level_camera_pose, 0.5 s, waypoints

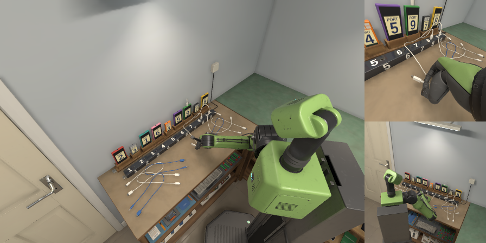R 69 1007 747, -38 93 0, 35 14 92, 0, tips 18 41 106, 19 54 108, 6 44 64, -10 43 57. Base. Camera 1041, -2 72 70, 100 3 0
R517752437462593500535514592000t500500500i500500500m500500500r500500500 B500500500

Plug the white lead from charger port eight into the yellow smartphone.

R517741437462593500535514592001t502513493i503487492m500501499r500500499
